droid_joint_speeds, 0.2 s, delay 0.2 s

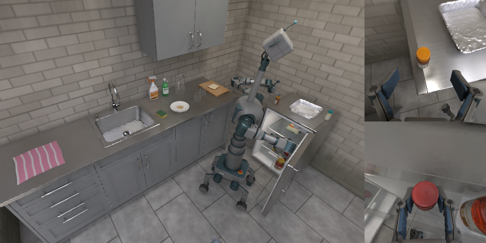R joints 86 -4 -126 106 -153 90 131, 434 67 -23, 76 0 -65, 0 -100 1, 42. L joints 94 147 -79 139 -113 63 49, 179 635 253, 45 53 -72, 77 -64 1, 96. Torso joints 280. Base. Camera 184 -1456 1331, -38 69 -62, 88 48 0

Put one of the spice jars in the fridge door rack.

[-0.01, 0.00, -0.01, -0.01, -0.01, 0.00, 0.00, 0.36, 0.00, 0.00, 0.01, 0.00, 0.00, 0.01, 0.01, 0.00, 0.000, 0.000, 0.000, 0.00]
